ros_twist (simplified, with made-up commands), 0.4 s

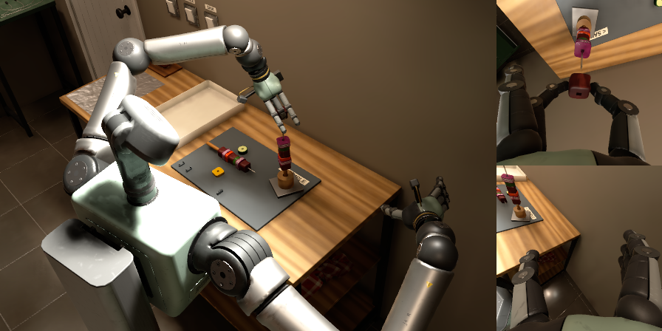R 528 -426 317, 77 48 -42, 62 -72 33, 126, tips 0 -75 145, 23 74 147, 0 74 147, -23 74 147. L 649 57 339, 26 -23 -94, 60 80 -3, 29, tips 0 24 145, 23 -87 141, 0 -22 146, -23 -89 140. Base. Camera -375 -690 1249, 56 50 -66, 60 -80 -9

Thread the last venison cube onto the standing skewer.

right_twist: {linear: {x: 0.000, y: 0.000, z: 0.000}, angular: {x: 0.00, y: 0.00, z: 0.00}}
right_gripper: {position: 0.126}
right_thumb: {thumb_x: 0.000, thumb_y: 0.000, thumb_z: 0.000}
right_index: {index_x: 0.000, index_y: 0.000, index_z: 0.000}
right_middle: {middle_x: 0.000, middle_y: 0.000, middle_z: 0.000}
right_ring: {ring_x: 0.000, ring_y: 0.000, ring_z: 0.000}
left_twist: {linear: {x: -0.001, y: -0.001, z: -0.025}, angular: {x: 0.00, y: 0.00, z: 0.00}}
left_gripper: {position: 0.014}
left_thumb: {thumb_x: 0.000, thumb_y: 0.000, thumb_z: 0.000}
left_index: {index_x: 0.000, index_y: 0.000, index_z: 0.000}
left_middle: {middle_x: 0.000, middle_y: 0.000, middle_z: 0.000}
left_ring: {ring_x: 0.000, ring_y: 0.000, ring_z: 0.000}
cmd_vel: {linear: {x: 0.000, y: 0.000}, angular: {z: 0.000}}
